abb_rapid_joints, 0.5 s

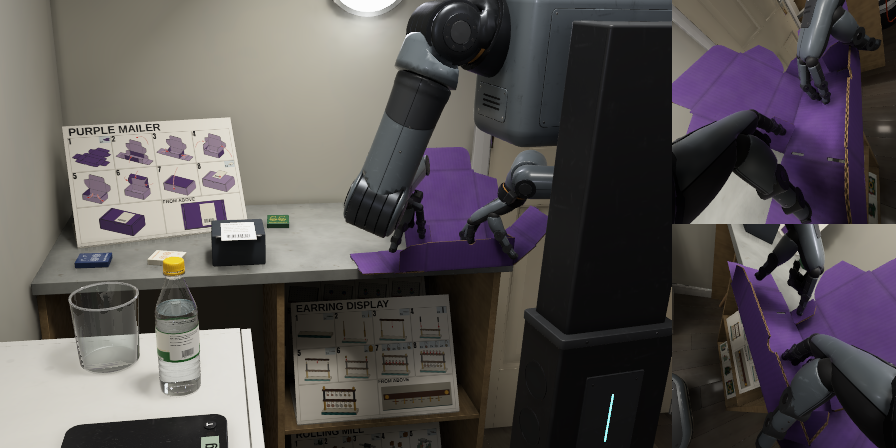R joints -1 32 -52 112 7 -59 22, 382 -63 878, -12 -10 -99, 80 58 -15, 96, tips 16 -18 119, 29 102 125, 6 107 125, -18 107 121. L joints -5 23 -30 108 28 -54 -22, 458 108 896, 7 1 -100, -63 77 -3, 70, tips 17 13 122, 29 -104 124, 6 -44 75, -13 -40 67. Torso joints 847. Base. Camera -966 691 1457, 91 -26 -33, -27 -96 2
T_ROB_R: MoveAbsJ [-1.4,31.6,-52.3,111.6,6.6,-59.0,22.5], vmax, fine, tool0;
T_ROB_R: g_MoveTo 96.0;
T_ROB_R: Set_thumb [16.2,-18.0,118.9];
T_ROB_R: Set_index [28.6,101.8,124.8];
T_ROB_R: Set_middle [5.6,106.5,125.1];
T_ROB_R: Set_ring [-18.0,107.0,121.2];
T_ROB_L: MoveAbsJ [-4.8,23.4,-30.4,108.1,28.1,-53.9,-21.9], vmax, fine, tool0;
T_ROB_L: g_MoveTo 69.6;
T_ROB_L: Set_thumb [16.9,12.5,122.0];
T_ROB_L: Set_index [28.8,-103.6,124.3];
T_ROB_L: Set_middle [5.6,-43.7,75.2];
T_ROB_L: Set_ring [-13.1,-40.3,66.8];
Set_torso [846.7];
Set_base [0.0,0.0,0.0];

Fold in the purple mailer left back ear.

T_ROB_R: MoveAbsJ [-0.1,31.3,-52.8,109.9,9.4,-60.9,21.6], vmax, fine, tool0;
T_ROB_R: Set_thumb [16.2,-17.6,119.0];
T_ROB_R: Set_index [28.8,105.5,123.8];
T_ROB_R: Set_middle [5.6,103.6,126.1];
T_ROB_R: Set_ring [-17.8,107.4,121.2];
T_ROB_L: MoveAbsJ [-3.7,24.5,-28.9,111.3,29.3,-58.3,-20.8], vmax, fine, tool0;
T_ROB_L: g_MoveTo 70.5;
T_ROB_L: Set_thumb [17.0,12.7,122.4];
T_ROB_L: Set_index [28.8,-106.6,123.3];
T_ROB_L: Set_middle [5.6,-43.9,75.6];
T_ROB_L: Set_ring [-13.1,-40.5,66.7];
